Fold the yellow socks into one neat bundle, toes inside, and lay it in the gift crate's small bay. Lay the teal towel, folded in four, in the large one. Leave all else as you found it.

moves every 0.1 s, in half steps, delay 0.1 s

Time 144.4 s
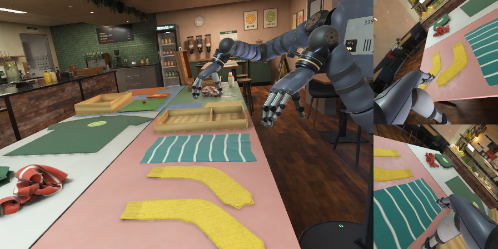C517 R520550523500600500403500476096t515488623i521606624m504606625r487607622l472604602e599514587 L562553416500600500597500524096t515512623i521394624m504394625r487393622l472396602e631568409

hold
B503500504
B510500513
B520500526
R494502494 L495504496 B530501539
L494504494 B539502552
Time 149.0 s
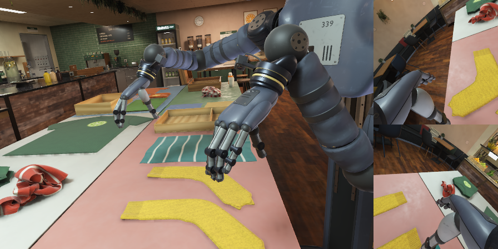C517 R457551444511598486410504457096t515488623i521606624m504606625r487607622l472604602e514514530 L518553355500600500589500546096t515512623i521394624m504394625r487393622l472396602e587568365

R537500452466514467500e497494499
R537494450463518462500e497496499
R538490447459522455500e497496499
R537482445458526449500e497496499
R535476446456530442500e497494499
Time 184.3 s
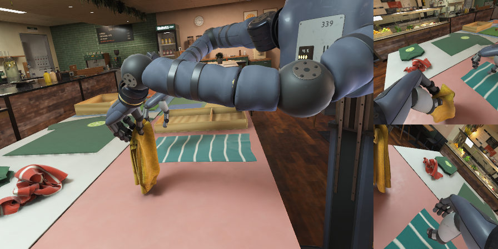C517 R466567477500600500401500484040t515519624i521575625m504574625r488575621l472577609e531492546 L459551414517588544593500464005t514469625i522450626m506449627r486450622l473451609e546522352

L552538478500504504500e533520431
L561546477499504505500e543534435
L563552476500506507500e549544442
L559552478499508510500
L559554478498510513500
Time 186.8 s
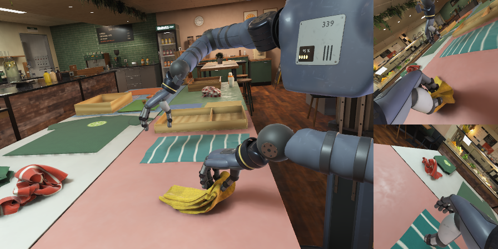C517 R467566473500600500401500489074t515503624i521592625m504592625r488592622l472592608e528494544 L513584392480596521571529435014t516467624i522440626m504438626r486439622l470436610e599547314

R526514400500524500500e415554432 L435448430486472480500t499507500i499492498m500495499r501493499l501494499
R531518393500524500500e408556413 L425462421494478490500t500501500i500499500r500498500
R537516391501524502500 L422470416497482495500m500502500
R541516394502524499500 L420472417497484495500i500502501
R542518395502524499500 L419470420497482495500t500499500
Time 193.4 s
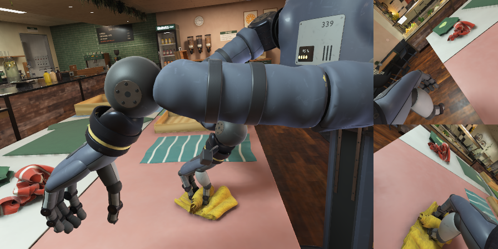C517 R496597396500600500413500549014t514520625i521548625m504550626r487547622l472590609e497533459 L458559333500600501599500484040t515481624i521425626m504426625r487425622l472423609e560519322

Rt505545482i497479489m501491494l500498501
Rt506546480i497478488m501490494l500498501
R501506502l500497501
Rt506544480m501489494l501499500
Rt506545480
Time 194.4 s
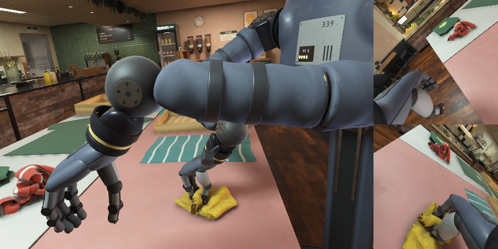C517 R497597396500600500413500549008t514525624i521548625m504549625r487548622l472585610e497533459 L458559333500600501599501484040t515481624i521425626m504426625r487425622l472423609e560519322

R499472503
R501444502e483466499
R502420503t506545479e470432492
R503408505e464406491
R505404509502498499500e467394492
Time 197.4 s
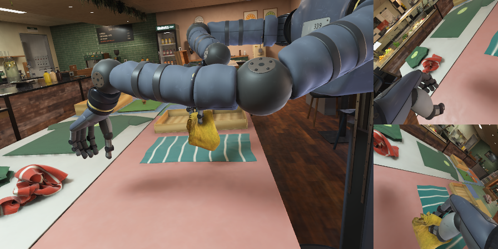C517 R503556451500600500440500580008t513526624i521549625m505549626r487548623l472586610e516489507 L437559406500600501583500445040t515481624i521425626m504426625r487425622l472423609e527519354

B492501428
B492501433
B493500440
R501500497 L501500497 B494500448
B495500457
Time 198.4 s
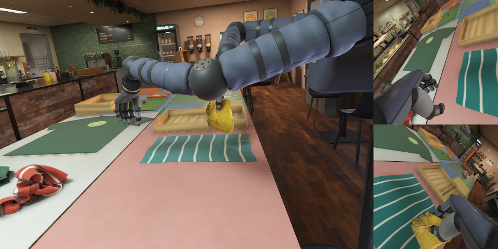C517 R524556490500600500473500596008t512526624i521548625m505550626r487549623l472587610e556489538 L447559472500600501558500418040t515481624i521425626m504426625r487425622l472423609e511519391

hold
hold
hold
hold
R502500503
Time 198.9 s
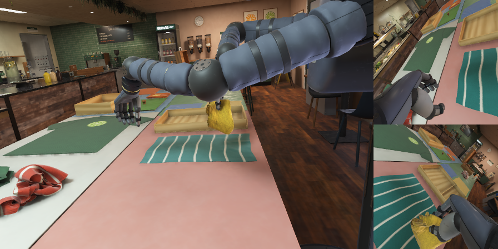C517 R523556490500600500473500596008t512526624i521548625m505550626r487549623l472587610e556489537 L446559471500600501558500418040t515481624i521425626m504426625r487425622l472423609e511519391

R511500522500502500500e513484518
R521498546e530480538
R529496569500504500500e546486554
R535498586500506500500e564492571
R539498596500506500500e577492575
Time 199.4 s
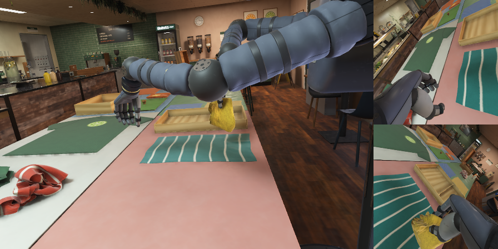C517 R527556498500600500475500597008t512526624i521548625m505550626r487549623l472587610e562486545 L446560471500600501558500418040t515481624i521425626m504426625r487425622l472423609e511519391

R542500598500506500500e589494575
R542498598500508500500e594496567
R541496599500508500500e599496560
R542504601497510499500e606504553
R539510600493512500500e615510548
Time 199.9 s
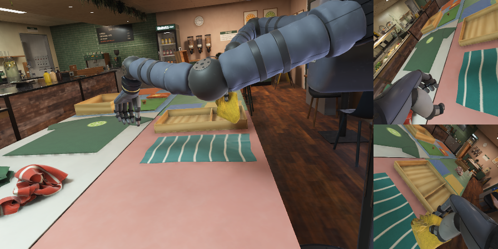C517 R538556525500600500481500598007t511527624i521548625m505550626r487549623l472587610e586485563 L446559471500600501558501418040t515481624i521425626m504426625r487425622l472423609e511519391

R534520603486518499500r502492496e616518538
R528530602479522501500e610522528
R525544599472526500500e596520517
R518554596467530499500
R515562591465528500500
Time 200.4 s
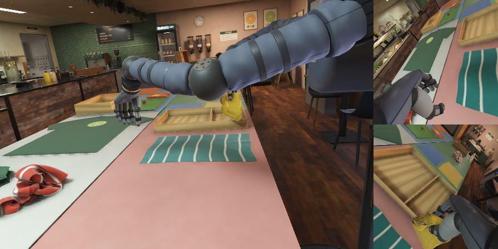C517 R547563552499599483498517599008t511526624i521548625m505549626r488548622l472587610e615489572 L446559471500600501558501418040t515481624i521425626m504426625r487425622l472423609e511519391

R513566588466522502500
R514572585469514502500
R513574581474506504500
R513568576481502504500
R513556572490500503500
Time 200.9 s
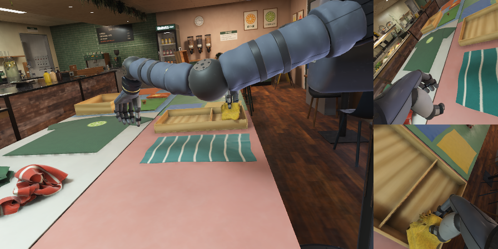C517 R550581574493589455514545588008t512526624i521548625m505549626r488547622l472587610e625495573 L446559471500600501558500418040t515481624i521425626m504426625r487425622l472423609e511519391

R510540559497500502500
R506528545
R503514524
hold
hold
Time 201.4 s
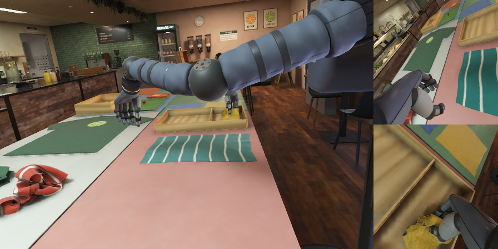C517 R552591588492587451513550586008t512526624i521548625m505549626r488547622l472587610e622498573 L446559471500600501558500418040t515481624i521425626m504426625r487425622l472423609e511519391

hold
hold
hold
hold
R503496510503500498500t508541482i497481490m500490494r500498498l500501500e494492501 Lt500502500i500498500m500497500r500498500l500497500
R504490519508500498500t505523493i499499498m499505498r499509500l500497500
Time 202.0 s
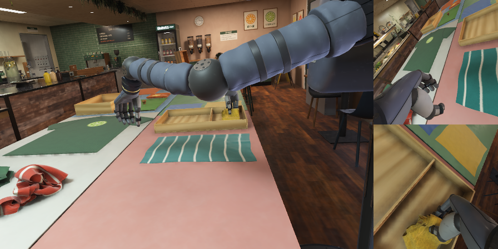C517 R552591589492587451513549586008t512526624i521548625m505549626r488547622l472587610e622498573 L446559471500600501558500418040t515481624i521425626m504426625r487425622l472423609e511519391

R502484522511500498500t503499499i500520501m499518500r498526502l500494500 L502500499500498500500
R505484520512502497500t503490500i500524501m500521500r500524501
R503480517512502497500t503485501i499521499m501517499r501519499l500498499 L504500500500496500500
R501474513512500497500i499515498m501514499r501506499l500501499 L506500499500494500500
R502464511517500497500t500496500i500506499m500507499r501505499l501499499 L509502499500492500500
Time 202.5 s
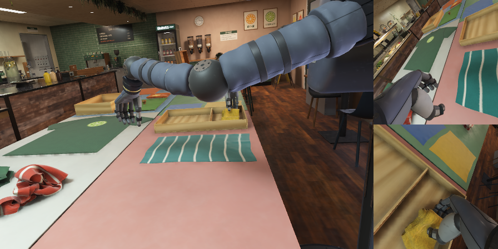C517 R553587594494592461515540591040t515518624i521574626m504572625r487574622l472581610e623496573 L447559471500600501560500420044t515483624i521424626m504423625r487423622l472421609e511519390

R500452504521498497500m500503500 L513502499500490500500
R491434489528492497500t500501500i500499501 L525504499500482500500
R480426470531482498500t500501500l500499500 L538510498500476500500
R464442444526466501500i500499500 L548516499500472500500
R449468423515450502500 L553522499500472500500
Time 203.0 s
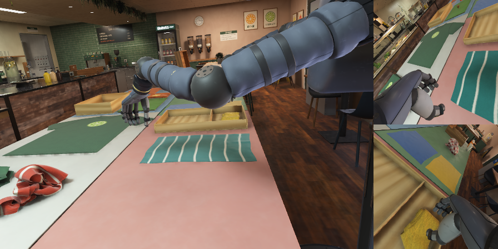C517 R551572592498599483506517598046t515516624i521577626m504577625r488578622l473580609e627493573 L454561471500600501572501430044t515483624i521424626m504423625r487423622l472421609e512522386

R442488416508444502500e476492498 L556524499500474500500
R444498419507442503500e474490499 L553524499499476498500
R444500419505442504500 L551522500499478498500
R447500420504442502500 L549522501499478498500
R448500421504442502500 L549522501500478500500
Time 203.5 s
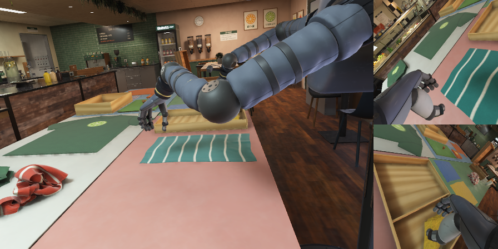C517 R536569570502600492455509589045t515516624i521577625m504577625r488578622l473579609e621491573 L468567471500600501586500449044t515483624i521424626m504423625r487423622l472421609e515530382

R448502421503444505500 L549520501500478500500
R447500420503444505500 L551522500497478499500e510518505
R447500420504442502500 L551522500497478499500e511518507
R446502418505442504500 L551524500500478500500e515522510
R446508418503444505500 L553530499500478500500
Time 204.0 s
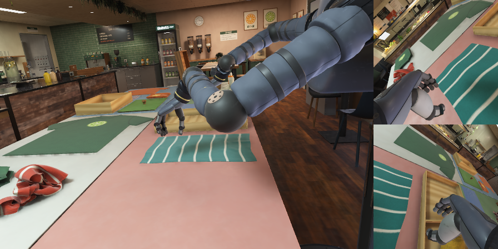C517 R521569549503600497415504553045t515516624i521577625m504577625r488578622l473579609e610491572 L482573471500600500595500468044t515483624i521424626m504423625r487423622l472421609e518536383

R447532420502450503500e434504483 L556542499499480498500
R451558429502456503500 L558556500499482498500
R466578451501472502500 L547562500500488500500
R481584472501488502500 L533560501
R492574486 L523548500
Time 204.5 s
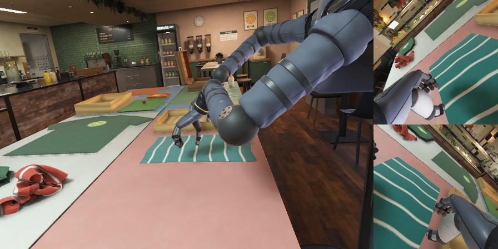C517 R509583531501600500402501518045t515516624i521577625m504577625r488578622l473579609e594495567 L495586471500600500599500483044t515483624i521424626m504423625r487423622l472421609e525545386

R497556495e482530490 L516534500
R499530498 L509518499
hold
hold
L500500500
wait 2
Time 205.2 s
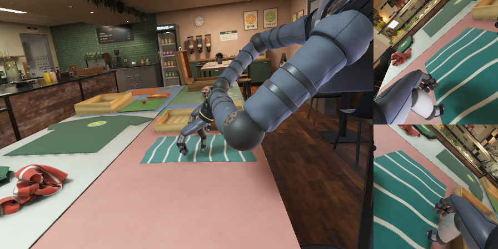C517 R509593530500600500402500517045t515516624i521577625m504577625r488578622l473579609e589502565 L498593471500600500599500483044t515483624i521424626m504423625r487423622l472421609e528549385

R501516502 L502518499
R501532502 L503534501
R501534502 L503534501497500499500e504506502
R501522502 L500520500
R502510499 L500510500
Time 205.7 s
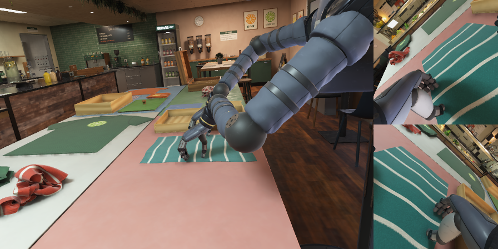C517 R509598530500600500402500517045t515516624i521577625m504577625r488578622l473579609e588505564 L499598471500600499599500483044t515483624i521424626m504423625r487423622l472421609e529550386

R502504499 Li501499500
hold
hold
Rt500504500i500495500m500496500r500495500l500494500 Lt500495500i500505500m500504500r500505500l500506500
R500506500 L500508500
Rt500504500r500495500l500494500 Lm500504500r500505500
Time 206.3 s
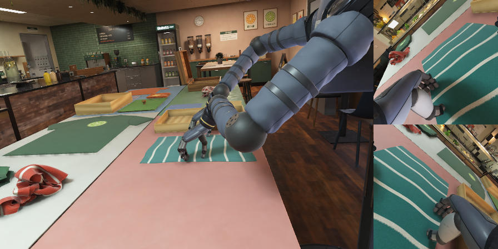C517 R509599530500600500402500517044t515517624i521576625m504576625r488577622l473578609e588506564 L499599471500600500599500483043t515482624i521424625m504424625r487424622l472422609e529550386

R500508500t500504500i500496500m500496500r500495500l500495500 Lt500496500i500505500m500504500r500505500l500505500
Rt501504500i500496500r500495500l500495500 L499510498t500496500i500505500m500504500r500505500l500505500
Ri500496500m500496500r500495500l500495500 Li500505500m500504500r500505500l500505500
R499508503t501505500i500495500m500496500r500495500l500495500 Lt500496500i500505500m500504500r500505500l500505500
Rt501505500r500495500l500495500 Lt500495500i500505500m500504500r500505500l500505500
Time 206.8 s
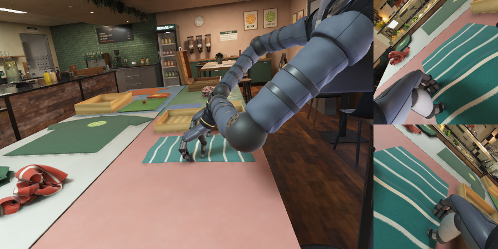C517 R509599530500600500402500517035t514520624i521570625m504570625r488568622l472569609e588506564 L499599471500600500599500483033t515478624i521431625m504430625r487432622l472431609e529550386

Rt501505500i500495500m500496501r500495500l500495500 L499512498i500505500m500504500r500505500l501505500
Rt500506500i500495500m500496501r500495500l500495500 Lt501495500i500506500m500504501r500505500l501505500
Rt500506500i500495500m500496500r500495500l500495500 Lt501494500i500506500m500504501r500505500l500505500
Rt500506500i500495500m500495500r500495500l500495500 L501510497i500506500m500505500r500505500l500505500
Rt500507500i500495500m500495500r500495500l500495500 Lt500494500i500506500m500505500r500505500l500505500
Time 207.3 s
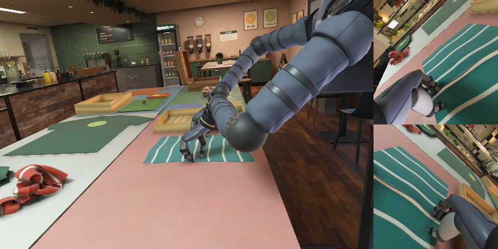C517 R509598530500600500402500517024t515524625i521563625m504564625r488561622l472561609e588506564 L499598471500600500599500483022t515474625i521437626m504436625r487440622l473439609e529550386

Rt501507500i500495500m500495500r500494500l500495500 Lt500494500i500506500m500505500r500505500l500505500
Rt501508500i500494500m500495500r500494500l500495500 Lt500494500i500507500m500505500r500505500l500505500
R499508503t501508500i500494500m500495500r500494500l501495500 Lt500493500i500507500m500505500r500505500l500505500
Rt501508499i500494500m500495500r500494500l501495500 Lt500493500i500508499m500505500r500506500l500505500
Rt500509499i500494499m500495500r500495500l500496500 L500510500t500493500i500508498m500505500r500506500l500505500
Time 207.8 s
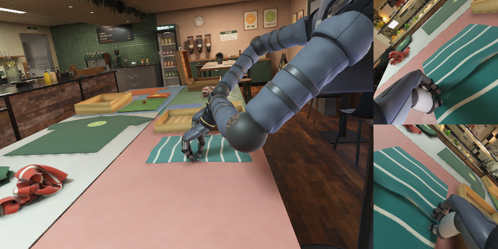C517 R509598530500600500402500517011t515530625i521555626m504556625r488552622l472553609e588505564 L499598471499600500599501483007t515467625i521445627m504444625r487448622l472446609e529550386

R498506501t500503499i500493499m500495500l500497500 Lt500497499m500506500
Rm500495500 L499510498m500506499
R499508503m500494499 Lt501493498i500502499m500502499
Rt501511497i499496498m500498498 Lt502477493i499510496m501504497
Rt503528490i498489495m500495496 Lt504462484i498517492m501508495
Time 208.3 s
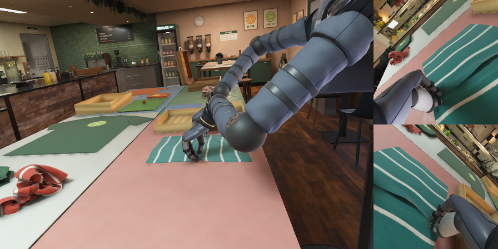C517 R508598530500600500401500517003t514532625i521550625m504550626r488547622l472549609e588506564 L498598471500600500599500483002t515467625i521451625m504449626r487453622l472451609e529550386

R501508502t505541480i498481490m501491494 Lt506456475i498519489m501511493
Rt507541477i498477488m501490494
Rt507538478 Lt508461477m501512494
hold
hold
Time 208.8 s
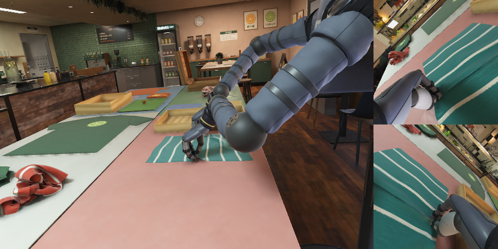C517 R508598530500600500401500517000t515539623i521551626m506552625r488547622l472549609e588506564 L499599471500600500598500483000t512457623i521454624m504448625r487453622l472451609e529550386

R507488503 L502486496
R513464502 L506462494500498500500
R513440502500498500500 L510436497t509469481i498519490
R516428500 L516426495
R516434500e523460512 L513434495m501513493e482480501
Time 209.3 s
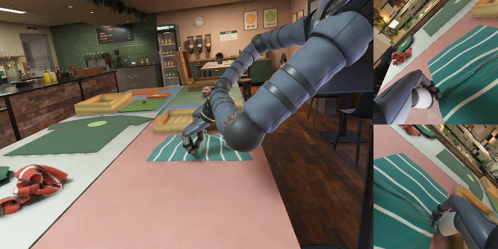C517 R510591530500600500401500517000t515539623i521551626m507552625r488547622l472549609e592502566 L500591471500600500599500484000t512450621i521455624m504448626r487453622l472451609e528549385

R511450498 L509450495t504493498i499503499m501505498r500496500l500497500
R504476500 L503474498t504498500i500500499m501504498l500496500
R500494500
R500500500 Lt505488495i499507497m501507497
Lt505484492i499509496m501508496
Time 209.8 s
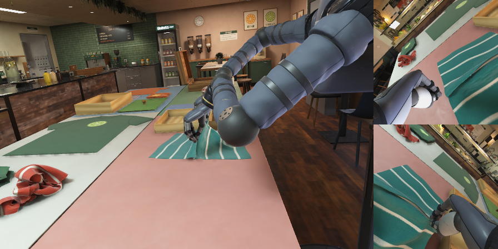C517 R513581530500600500401500517000t515539623i521551626m507552625r488547622l472549609e596495568 L502580470500600500599500484000t512452622i521452624m503448626r487450622l472448609e525546386

Lt504491495i500505498m501506497
Lt503501500i501500501m501503499
Lt502505501i501497501m501502499
Lm500502499
L499504503t501505501i501497502m500500499r500498500l500498500
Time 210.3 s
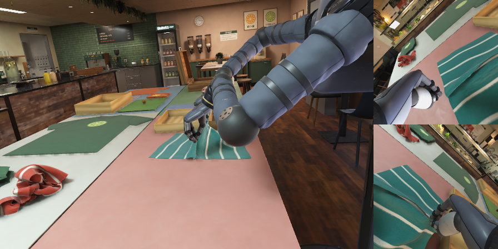C517 R513580530500600500401500516000t515539623i521551626m507552625r488547622l472549609e596495568 L502580470500600500599500484000t512452622i522452625m503448626r487450622l472447609e525546386

L497512511t501515502i501487503m499490501r500491501l498490501
L495522519500502500500t500527502i502478503m498479501r500480501l500483501
L493528523t501528501i501477500m500481500r500477500l500479500
L494532525502504499500i501479499m501486499r501484499
L494532522t501509500i498491497m502492499r501491499l501490499
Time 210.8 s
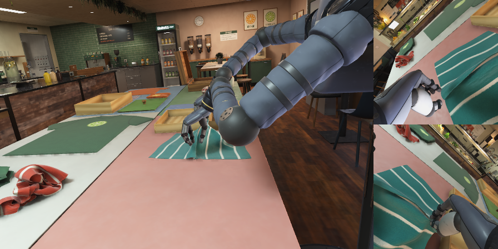C517 R513580530500600500401500516000t515539623i521551626m507552625r488547622l472549609e596495568 L501584473500600500599500483028t513476624i524435629m502431627r487432623l471431610e526547388

L496530516i498494498l501495499
L498526508t501501501r500498500
L499520503
Lt501499500
L500502500t501499500i499500500m500500499
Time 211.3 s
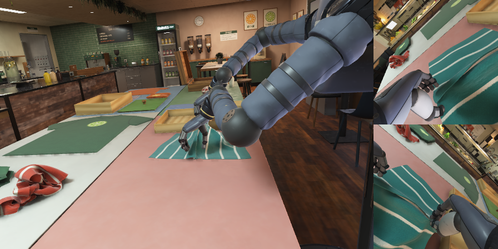C517 R513581530500600500401500516000t515539623i521551626m507552625r488547622l472549609e596495568 L500592477501600500598500481047t514485624i522423626m504423626r488423622l472421609e528549391

hold
hold
L500520500500502500500
L500540500e506506499
L500538500
L500524500
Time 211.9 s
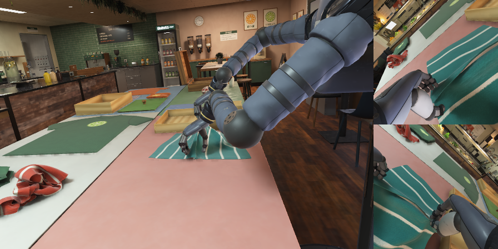C517 R513580530500600500401500516000t515539623i521551626m507552625r488547622l472549609e596495568 L500596477500600500598500481046t515484624i521423626m504423625r488423622l472421609e529550391

hold
hold
L501508497m501500501
hold
Lt500496501i500504500m501503501r500504500l500505500
Lt500495500i500505500m500505500r500505500l500506500
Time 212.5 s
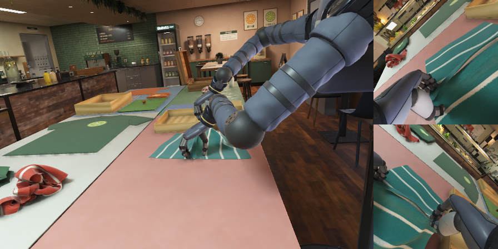C517 R513580530500600500401500516000t515539623i521551626m507552625r488547622l472549609e596495568 L500599477500600501598501481045t515484624i521423625m504423625r488423622l472421609e529550391

Li500505500r500505500l500506500
Lt500495500i500505500m500505500r500505500l500506500
Lt500496500i500505500m500504500r500505500l500506500
L502510499t500496500i500505500m500504500r500505500l500505500
Lt500495500i500505500m500505500r500505500l500505500
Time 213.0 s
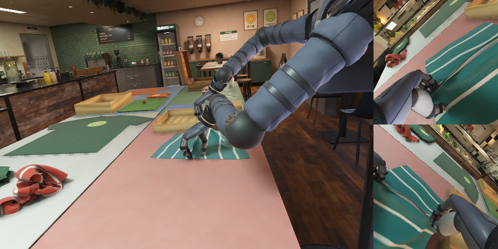C517 R513580530500600500401500516000t515539623i521551626m507552625r488547622l472549609e596495568 L500599477500600501598500480035t515479624i521429625m504429625r488430622l472430609e529550391

L501512497t501495500i500505500r500505500l500505500
Lt501495500i500506500m500504500r500505500l500505500
L501512497497500499500t501494500i500506500m500504500r500505500l500505500
Lt501494500i500506500m500504500r500505500l500505500
L501510497t500494500i500506500m500504501r500505500l500505500
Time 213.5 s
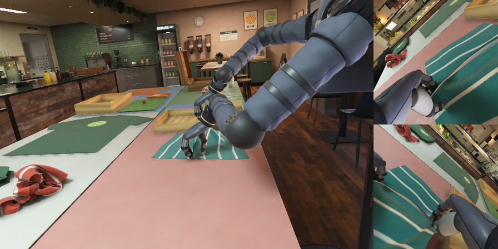C517 R513580530500600500401500516000t515539623i521551626m507552625r488547622l472549609e596495568 L500598477500600500598500480024t515475625i521436626m504436625r488438622l472438609e529550391

Lt500493500i500506500m500504501r500505500l500505500
Lt500493500i500506500m500505500r500506500l501505500
Lt500493500i500507500m500506500r500506500l501505500
Lt500493500i500507500m500506500r500506500l500505500
Lt500492499i500508499m500505500r500506500l500505500
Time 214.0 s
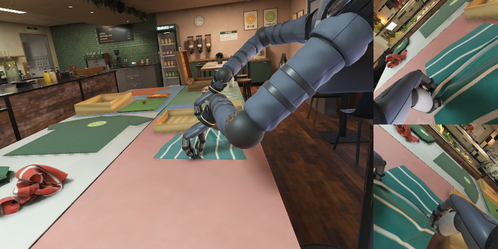C517 R513580530500600500401500516000t515539623i521551626m507552625r488547622l472549609e596495568 L499598477499600500598501480009t515467625i521444626m504443626r488446622l473446609e529550391

L503510498t500492499i500503499m500506500l500504500
Lt500496499m500506500r500503499
L501508497m500506500
Lt502487497i500507498m500502499
Lt504471489i499514494m500505496
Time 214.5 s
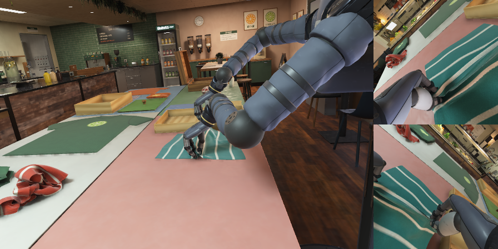C517 R513580530500600500401500516000t515539623i521551626m507552625r488547622l472549609e596495568 L500598478500600500598500480000t514464625i521450625m504450626r488453621l472451609e529550391

L502510496t506458479i497521490m501509494
Lt507455474i495523488m501512493
Li493521489
Li495523488
L498510497
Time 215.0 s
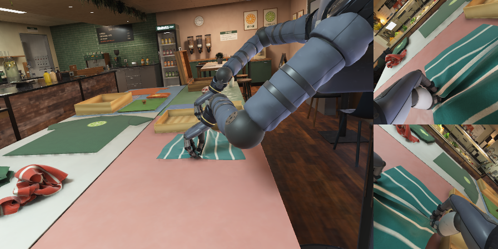C517 R513580530500600500401500516000t515539623i521551626m507552625r488547622l472549609e596495568 L500599478500600500598500480000t514461625i522451625m505450625r488453621l472451609e529550391

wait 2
L501488490
L505464485500498500500
L506442483500496500500
L510430482500496500500
L510436485
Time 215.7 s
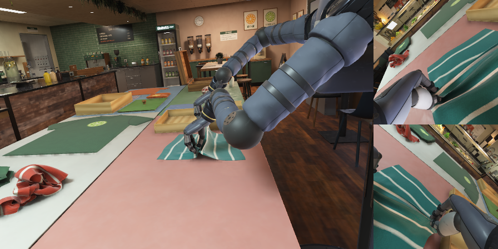C517 R513581530500600500401500516000t515539623i521551626m507552625r488547622l472549609e596495568 L501592475500600500598500482000t514461625i522451625m505450625r488453621l472451609e528549389

L507452489500498500500e486482497
L503476493
hold
L498500497
hold
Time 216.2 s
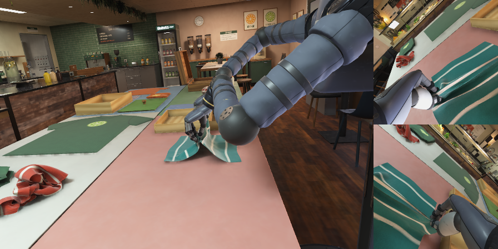C517 R513580530500600500401500516000t515539623i521551626m507552625r488547622l472549609e596495568 L503581473500600500599500483000t514461625i522451625m505450625r488453621l472451609e526546388

hold
hold
R522490498499500498500 L520488495499500498500
R544478495499500494500 L543476490497500495500
R565466491499500491500 L563464485498500492500
R577460489498500489500 L576458483499500491500
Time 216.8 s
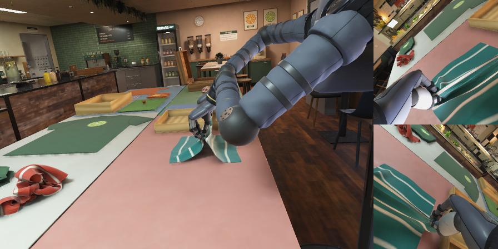C517 R519577529503600499401503516000t515539623i521551626m507552625r488547622l472549609e599494569 L509578471503600499599497483000t514461625i522451625m505450625r488453621l472451609e526546388

R583456487498500489500 L580454482498500489500e493492511
R581450487498500489500 L580450482497500488500e470464516
R573440489499500487500e561476508 L571438486497500488500e441416519
R560428492499500487500e553474503 L559426486497500488500e429380522
R544420495499500487500 L541418487496500489500e438376521
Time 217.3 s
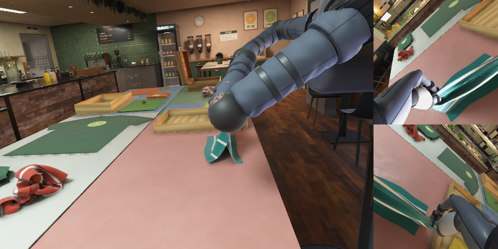C517 R539563525512599497402513517000t515539623i521551626m507552625r488547622l472549609e616490572 L529563468512599499598488483000t514461625i522451625m505450625r488453621l472451609e521539392

R528418497499500487500 L527418491496500489500t507457475e456390520
R516428500499500491500 L513428495497500490500e469408511
R505450501500500493500 L502448496498500492500e480432502
R490490503 L490488499499500494500e487458487
R476526507500500496500 L475526501500500496500e491472477
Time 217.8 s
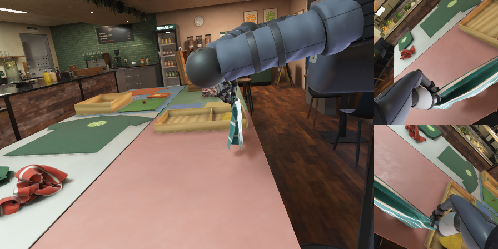C517 R545546524520598496404520517000t515539623i522551626m507552625r488547622l472549609e622484572 L535546466519598496597481484000t514461625i522451625m505450625r488453621l472451609e510512396

R461552509500500496500 L460552503500500496500e491474470
R452562513500500496500 L450564506500500496500e492476472
R447564513 L444564508500500496500e496494474
R444562512501500497500 L441564507e500512481
R443562513501500497500 L439562506500500496500
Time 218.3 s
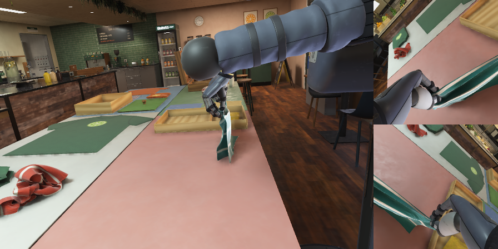C517 R533560526523597495404524517000t515539623i522551626m507552625r488547622l472549609e610485571 L523560468523597496596476484000t514460625i522451625m505450625r488453621l472451609e508507391

R441562514501500497500 L437560507
R438560514501500497500 L435560509501500497500e507536489
R437558515501500497500 L435560509501500497500
R437556515501500497500 L434558507
R437554515501500497500 L432556508499500498500
